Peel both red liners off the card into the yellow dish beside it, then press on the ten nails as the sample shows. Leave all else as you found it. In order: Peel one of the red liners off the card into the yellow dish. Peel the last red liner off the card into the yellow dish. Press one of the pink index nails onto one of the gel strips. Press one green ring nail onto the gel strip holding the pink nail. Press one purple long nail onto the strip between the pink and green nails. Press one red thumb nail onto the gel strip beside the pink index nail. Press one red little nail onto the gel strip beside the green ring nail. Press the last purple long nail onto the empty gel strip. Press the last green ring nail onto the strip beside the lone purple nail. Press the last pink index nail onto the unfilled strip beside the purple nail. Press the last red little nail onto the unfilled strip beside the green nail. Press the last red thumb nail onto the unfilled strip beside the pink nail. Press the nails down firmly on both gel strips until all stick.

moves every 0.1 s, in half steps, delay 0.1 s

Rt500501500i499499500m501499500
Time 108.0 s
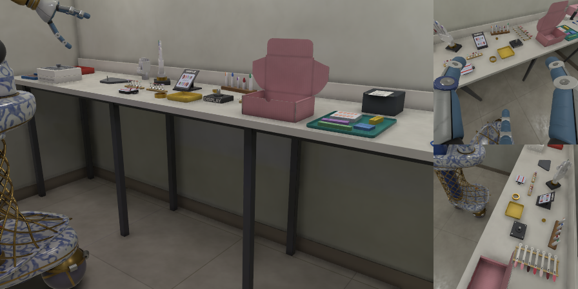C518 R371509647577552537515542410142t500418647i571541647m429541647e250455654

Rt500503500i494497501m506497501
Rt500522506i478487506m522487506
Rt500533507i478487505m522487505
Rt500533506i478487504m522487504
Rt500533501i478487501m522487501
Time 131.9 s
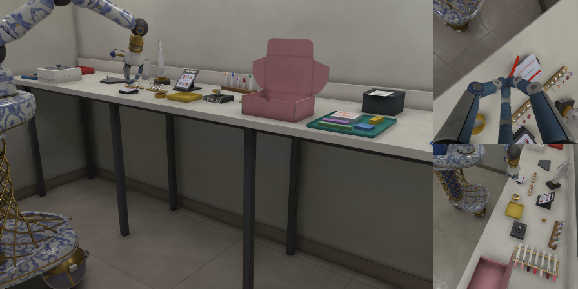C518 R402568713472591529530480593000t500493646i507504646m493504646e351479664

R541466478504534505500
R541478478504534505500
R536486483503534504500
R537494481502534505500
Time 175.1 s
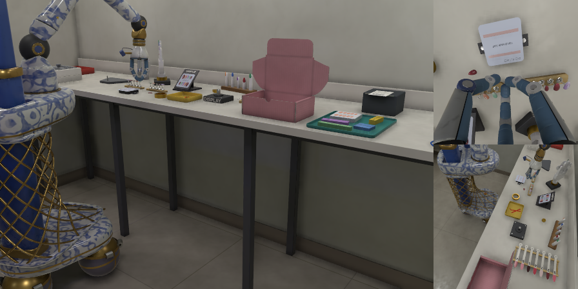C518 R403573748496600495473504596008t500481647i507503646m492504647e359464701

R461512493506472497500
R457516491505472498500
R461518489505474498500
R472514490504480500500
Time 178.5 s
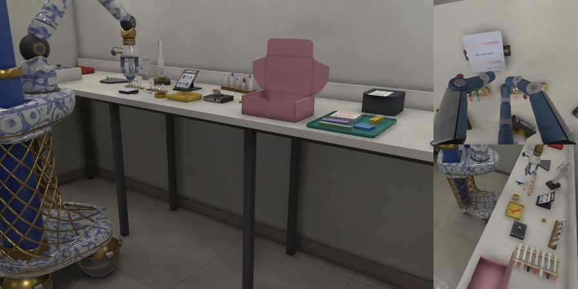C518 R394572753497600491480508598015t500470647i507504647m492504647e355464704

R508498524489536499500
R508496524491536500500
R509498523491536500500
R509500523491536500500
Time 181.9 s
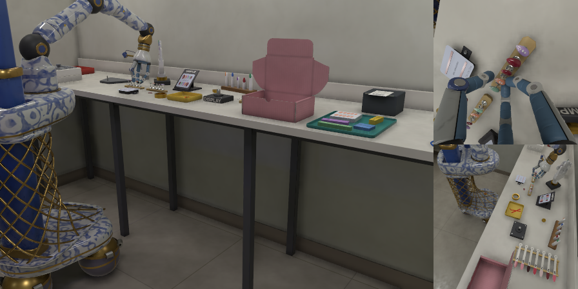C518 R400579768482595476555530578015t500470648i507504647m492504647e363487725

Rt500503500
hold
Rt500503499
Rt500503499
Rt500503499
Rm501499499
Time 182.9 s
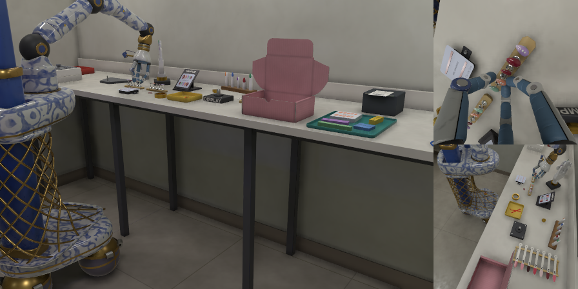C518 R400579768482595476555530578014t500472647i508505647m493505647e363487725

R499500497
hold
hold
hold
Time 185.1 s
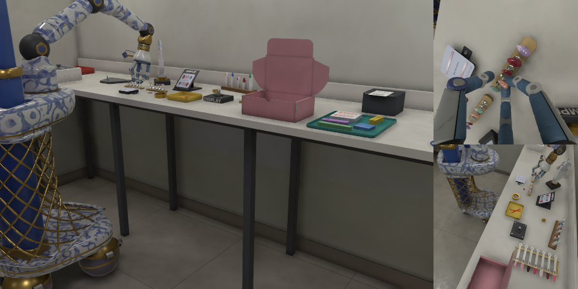C518 R400579768482595476555530578016t500468646i507504647m493504647e363487725

R496498498505500496500
R496498495505500496500
R497500496505500496500
R499500497504500497500
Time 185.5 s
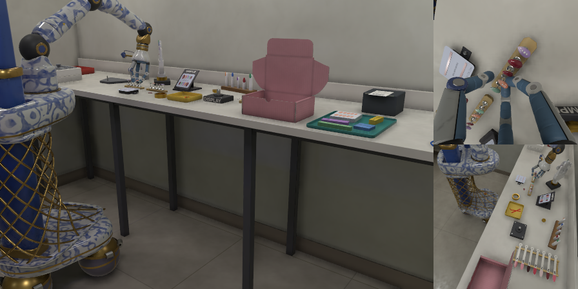C518 R399579767485597479556525579016t500468646i507504647m493504647e361483723

R497500496
hold
hold
R502500501
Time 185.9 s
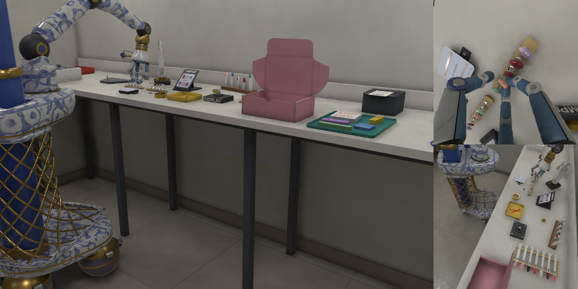C518 R399579767486597480556525579016t500468646i507504647m493504647e361482723

R503500504
R503500504499500502500
R503500504496500503500
R501502503496500503500
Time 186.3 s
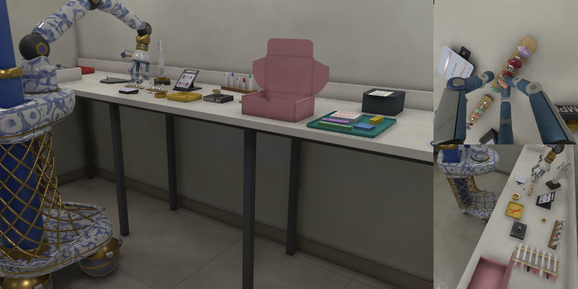C518 R399579767485597479555526579016t500468646i507504647m493504647e362484724

R501502503496500503500
R501502503496500503500
R504502502496500503500
hold
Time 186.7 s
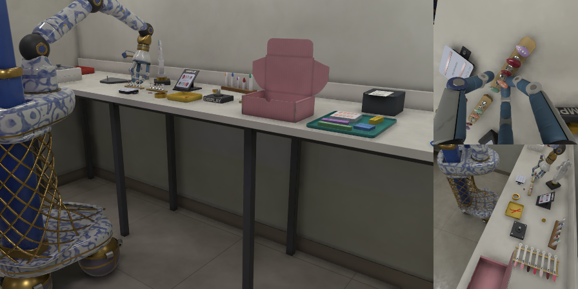C518 R400580768483596476555529578016t500468646i507504647m493504647e363487725

hold
hold
hold
hold
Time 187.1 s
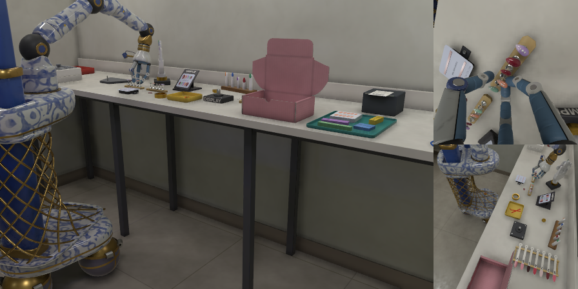C518 R400579768483596476555529578016t500468646i507504647m493504647e363487725

R501500503
hold
R501500503
R501498503
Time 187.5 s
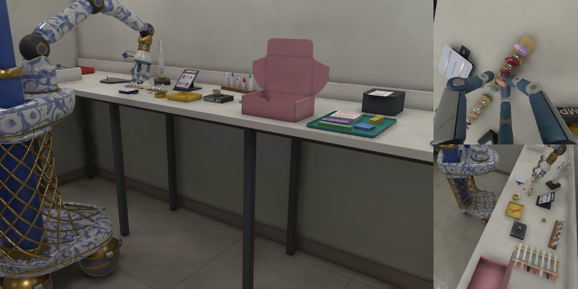C518 R400579768483596476555529578016t500468646i507504647m493504647e363487725

hold
R502498501
R502498501
hold
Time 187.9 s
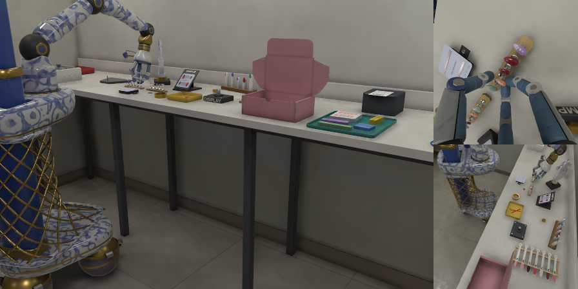C518 R400579769483596476555529578016t500468646i507504647m493504647e363488726

hold
R498498499
R499498497
R499498497
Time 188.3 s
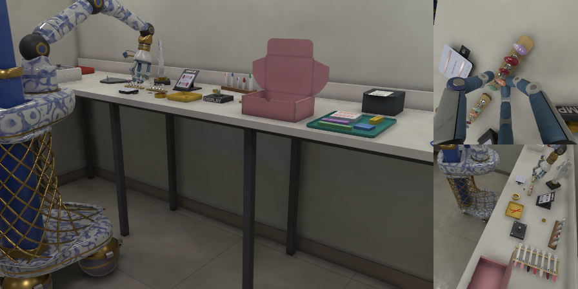C518 R400579769483596476555529578016t500468646i507504647m493504647e363487725

hold
R498498499
hold
hold
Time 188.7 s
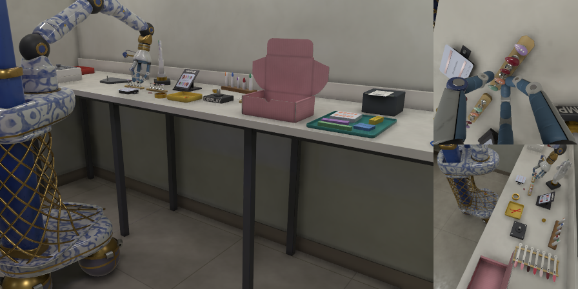C518 R400579768483596476555529578016t500468646i507504647m493504647e363487725

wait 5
Rt500501500
hold
hold
Rt500501500
Rt500501500
hold
Rt500501500
hold
Rt500501500
hold
Rt500502500
hold
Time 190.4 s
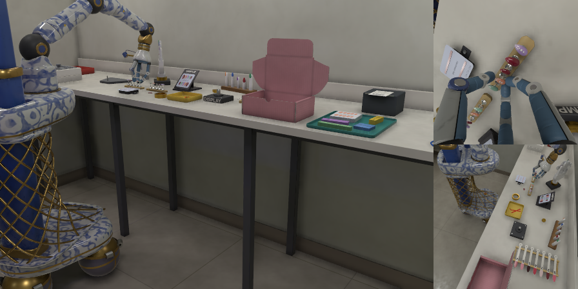C518 R400579768483596476555529578015t500470647i507504647m493504647e363487725

hold
R500502500t500502499
hold
hold
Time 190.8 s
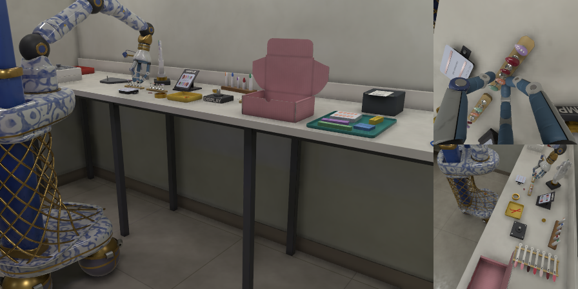C518 R400579768483596476555529578014t500471647i507504647m493504647e363487725

Rt500502500
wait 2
R500498500
hold
Rt500501500
hold
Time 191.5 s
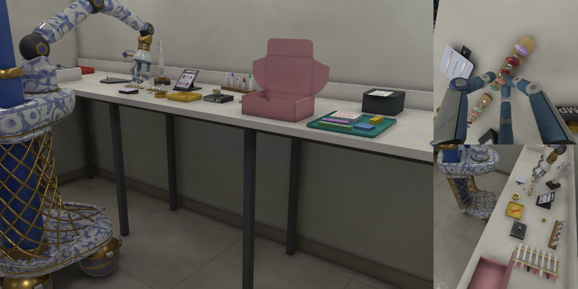C518 R400579768483596476555529578014t500471647i507504647m493504647e363487725

R500498500
hold
R500498500
hold
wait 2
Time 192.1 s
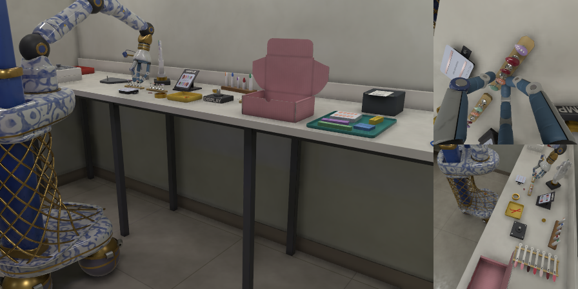C518 R400578768483596476555529578014t500471647i507504647m493504647e363487725

hold
hold
hold
hold
hold
R500498500
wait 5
R500486500
R500472496
R500466482504502497500
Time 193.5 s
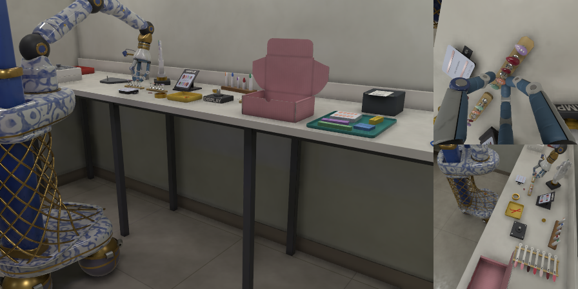C518 R400575768483596476555529578014t500471647i507504647m493504647e362485724

R501470464510502494500
R500484439518504487500
R500498419523506483500
R495508419523504483500
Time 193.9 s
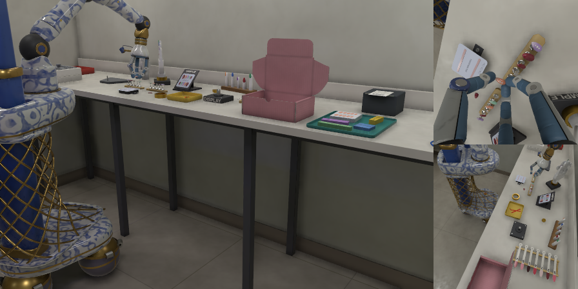C518 R400572757491599488559515579014t500471647i507504647m493504647e357470713

R490512429519504485500
R482518448514504491500
R479518462510502494500
R483516476
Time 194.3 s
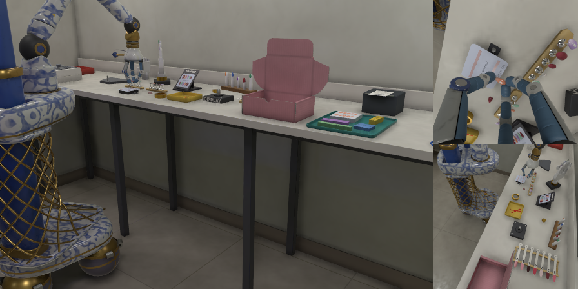C518 R398576746499600500562501579014t500471647i507504647m493504647e352461703

R490510485501500498500
hold
R497502496500500500500
hold
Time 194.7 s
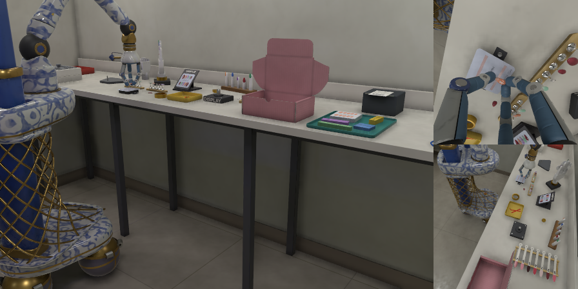C518 R396577744500600501562500579014t500471647i507504647m493504647e351460702

hold
hold
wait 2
R500506500
R500510500
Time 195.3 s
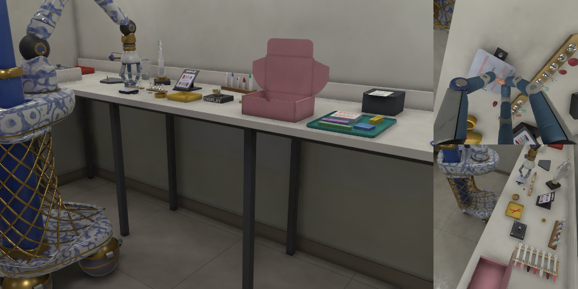C518 R396578743499600501562500579014t500471647i507504647m493504647e351461702

R500514500500498500500
R500514500
R500510500
R500504500
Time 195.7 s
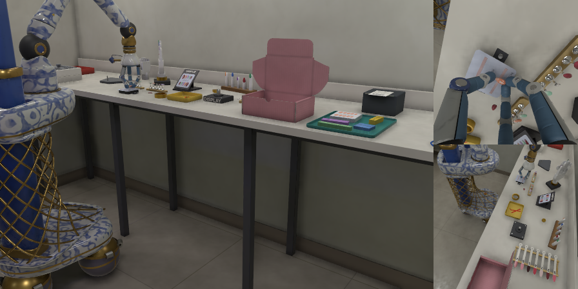C518 R396580743499600500561500579014t500471647i507504647m493504647e353462703

R500502500
hold
hold
Rt500499500m499500500
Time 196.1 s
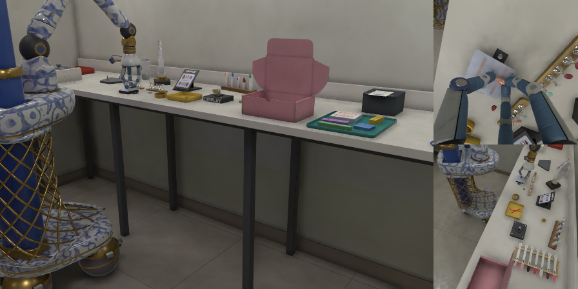C518 R396580743499600501561500579014t500471647i507504647m493504647e353462703

hold
hold
hold
Rt500499500m501500500
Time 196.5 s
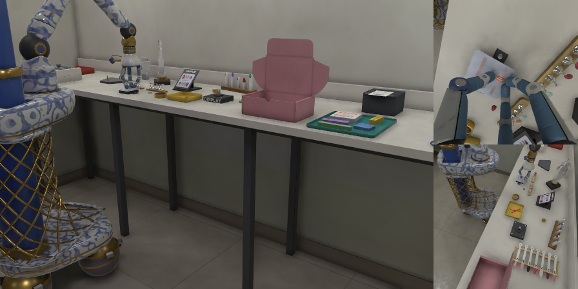C518 R396580743500600501561500579016t500469647i507504647m493504647e353462703

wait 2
Rt500499500
hold
Rt500499500
Rt500499500
Rt500499500
R500500500t500497500
R500496500
R500492500
R500490500
hold
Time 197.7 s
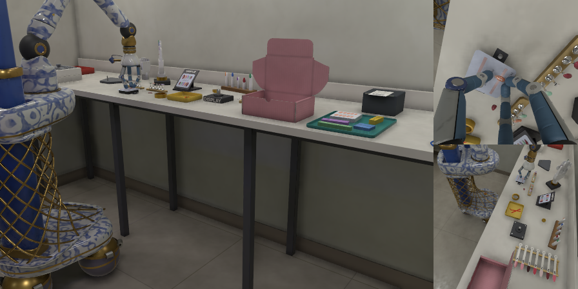C518 R396579743500600501561500579018t500466647i507504647m492504647e352461703

R500496500
hold
hold
hold
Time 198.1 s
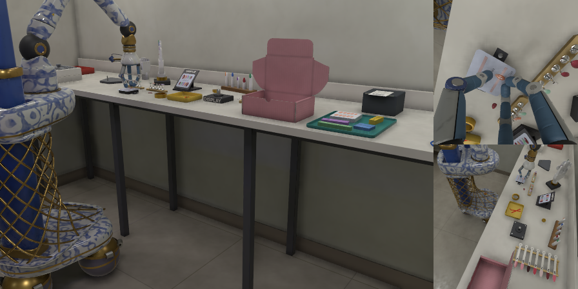C518 R396579743500600501561500579018t500466647i507504647m492504647e352461702

R503496504505500496500
R505492507511500492500
R508490511518502487500
R511494513523502483500
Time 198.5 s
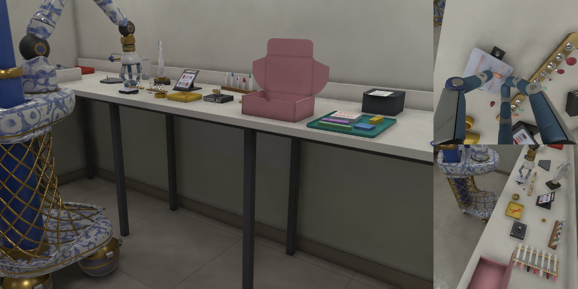C518 R398577745505600508561491579018t500466647i507504647m492504647e350459700

R510500512519502485500
R507504508512500490500
R504506505
R502504501
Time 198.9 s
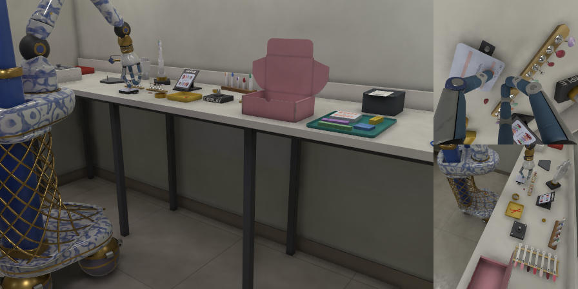C518 R399578747513598517560479577018t500466647i507504647m492504647e349458698

R502506501t500501500
Rt500502499
R502506501t500502499
R502506501t500502499
hold
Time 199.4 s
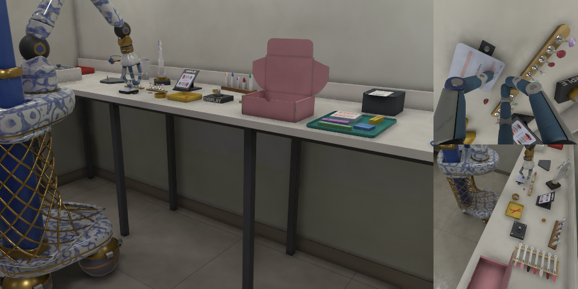C518 R399578747512598517560479577016t500468646i507504647m492504647e350458698

R500504500t500499501
Rt500498502
Rt500496503
Rt500494503
Rt500492503
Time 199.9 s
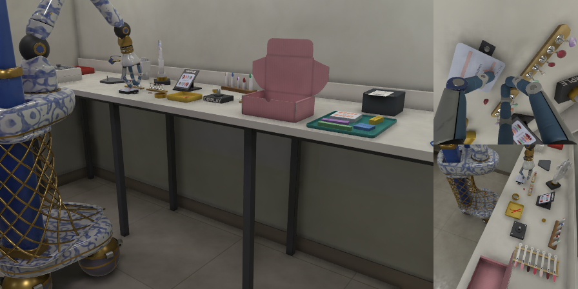C518 R399578747513598517560479577016t500469647i507504647m492504647e350458698

R502504501t500491502
R500496500t500490501
R499486502t500490500
R500478509495500504500t500494499
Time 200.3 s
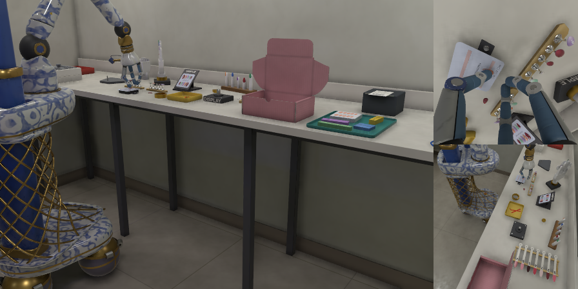C518 R399577747513598517560479577022t500460648i507504647m492504647e349458698

R503474520489498508500t500504499
R507480531482498513500t500507500
R506486537475496518500
R508492540474496520500t500504500
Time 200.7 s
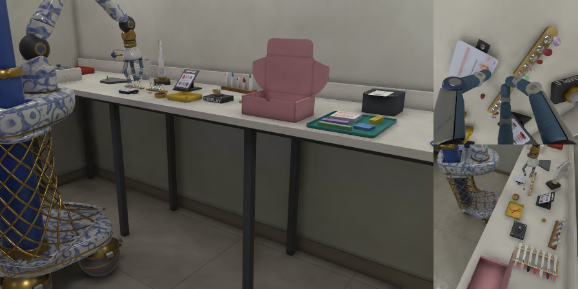C518 R400572753503600505560494580019t500464647i507504647m492504647e351461704

R511494540474496520500
R511498540475496518500
R513504540478496516500
R515514535483496511500
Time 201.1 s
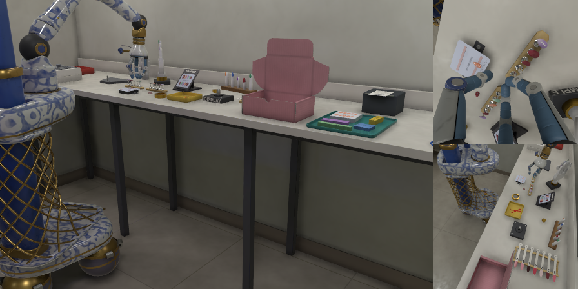C518 R402572761490599487557517581018t500466647i507504647m492504647e359473716

R518516530486496509500
R514514521492498507500
R509510514495500504500
R503504506497500501500
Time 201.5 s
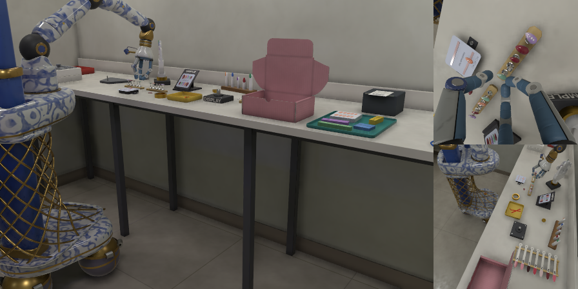C518 R404575765485597479554526580018t500466647i507504647m492504647e364484722

R501502503
hold
hold
hold
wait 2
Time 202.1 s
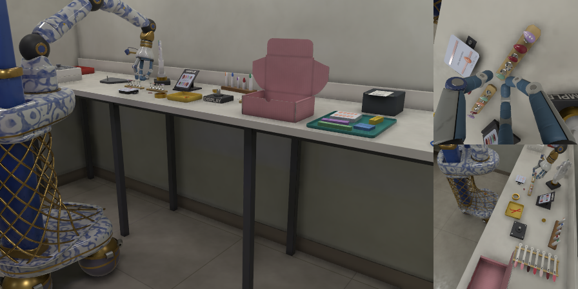C518 R405575766485596479554526580018t500466647i507504647m492504647e364484723

R498504499
R497510496
R497512496
R498512495
R497510496
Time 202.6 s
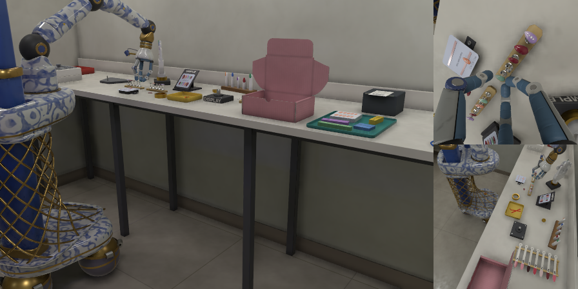C518 R404577765485596479554526580018t500466647i507504647m492504647e364484723

R497508496500502500500
hold
R499502497
R498502499
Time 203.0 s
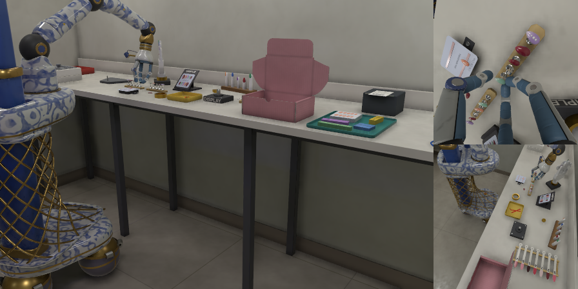C518 R404578765485596479555526579018t500466647i507504647m493504647e364484723

hold
R500500500
hold
hold
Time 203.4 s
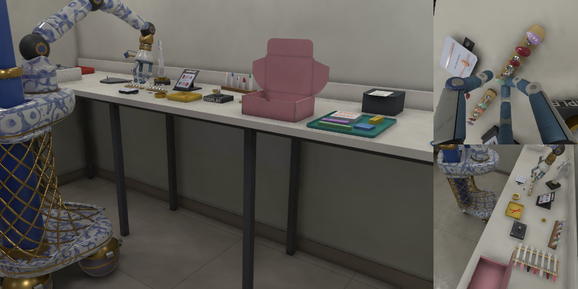C518 R404579764485596479555526579018t500466647i507504647m493504647e364484723

hold
Rt500501500
hold
Rt500501500
Rt500501500
Rt500501500
Rt500501500
Rt500501500
Rt500501500
Rt500501500
Rt500502500
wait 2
Rt500502500
hold
Rt500502500
Rt500502500
Rt500503500
hold
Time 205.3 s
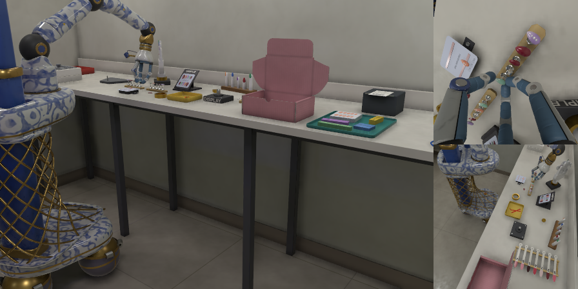C518 R404579764485596479555526579014t500472647i507504647m493504647e364484723

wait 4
R500498500
hold
R500498500
R500498500
R500496500
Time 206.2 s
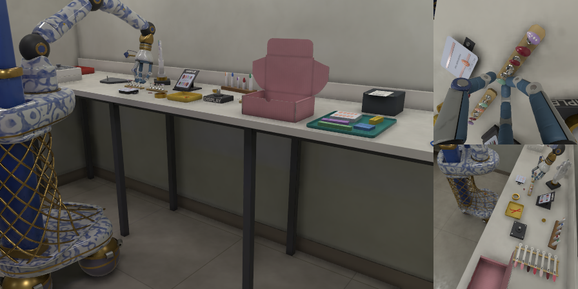C518 R404578764485596479555526579014t500472647i507504647m493505647e364484722

R500496500
hold
R500498500
hold
hold
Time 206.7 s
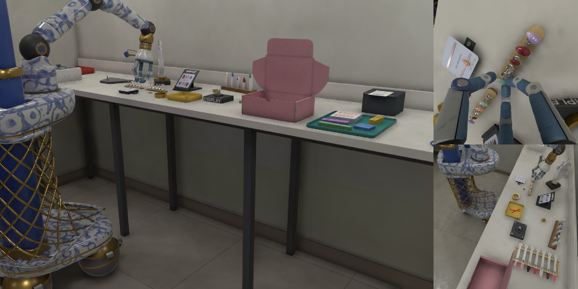C518 R404578764485596479555526579014t500472647i507504647m493505647e363484722

hold
R500486500
R500474496
R500468482504500497500
R502472465508502493500
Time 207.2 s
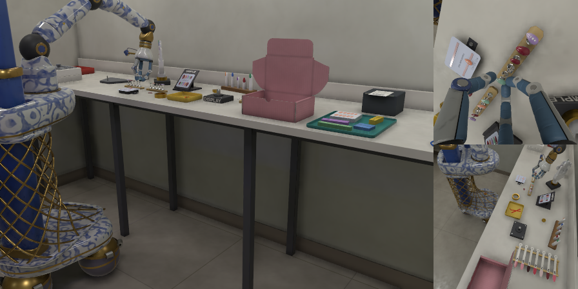C518 R404574764485597479555526579014t500472647i507504647m493505647e362481720

R506484437515504488500
R505500417521506486500
R501510417521506486500
R493514431518506487500
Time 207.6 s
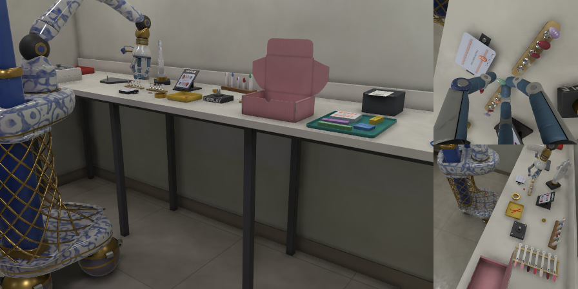C518 R405572750493599491559511580014t500472647i507504647m493505647e357466707

R484518449514504491500
R481518463507502495500
R484514478
R490510488501500498500
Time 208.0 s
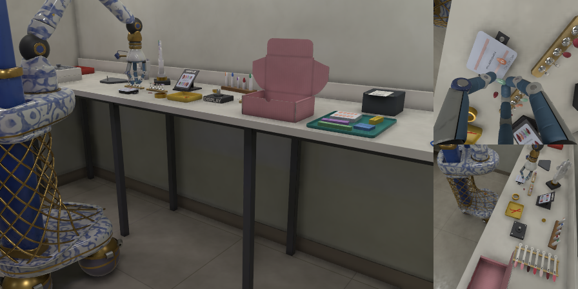C518 R402576741499600500562500579014t500472647i507504647m493505647e354461701

R494506495
R497502496
hold
hold
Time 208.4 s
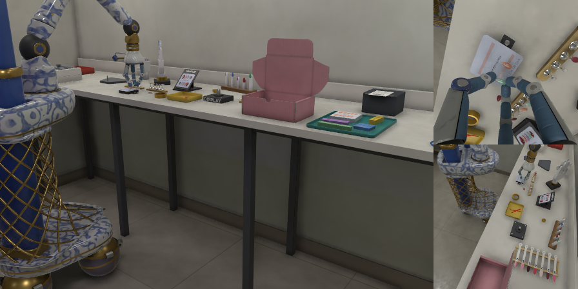C518 R401577739500600500562500579014t500472647i507504647m493505647e353461701

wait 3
R500506500
R500512500
R500514500502498501500
R500512500
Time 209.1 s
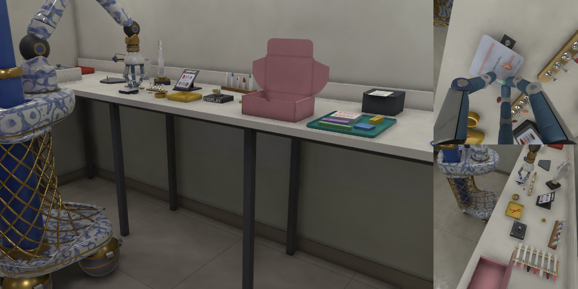C518 R401579739499600501561500579014t500472647i507504647m493505647e354462701

R498510499
hold
R500502500
hold
hold
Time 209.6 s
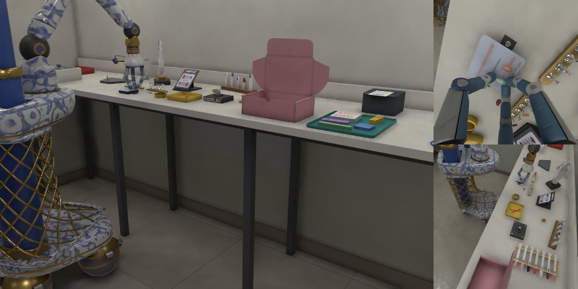C518 R401580739499600501561500579014t500472647i507504647m493504647e355462701

Rt500499500
hold
hold
Rt500499500
hold
Rt500499500
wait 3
R500496500t500489500
R500492500t500487500
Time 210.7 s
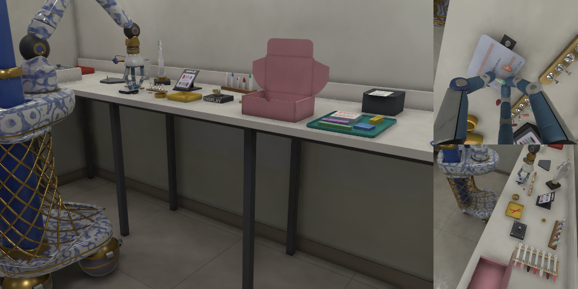C518 R401580739499600501561500579015t500470647i507504647m493504647e355462701

R500492500t500490500
R500494500t500501500
R500496500t500506500
hold
